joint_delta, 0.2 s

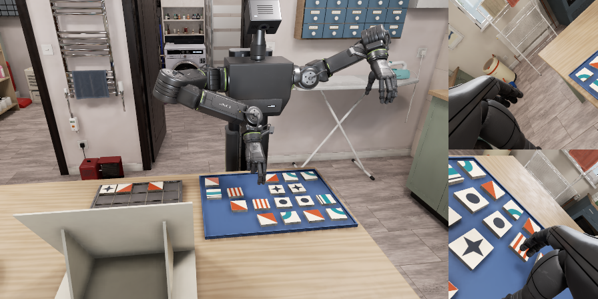R joints 102 33 -117 127 47 -73 104, 454 -70 929, -1 -1 -100, 100 4 -1, 67, tips 13 -1 105, 20 79 106, 6 79 105, -8 34 56, -18 33 50. L joints 9 112 18 123 100 -70 41, 417 324 1187, 0 0 -100, -100 -1 0, 81, tips 13 10 103, 18 -89 104, 3 -90 105, -11 -90 102, -24 -88 86. Torso joints 716. Base. Camera 1355 -296 1475, -89 11 -44, 12 99 0

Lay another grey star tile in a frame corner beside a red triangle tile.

R510328503397553504563499t500500500i500500500m500500500r500500500l500500499 L501499499500500500500500 B500500500
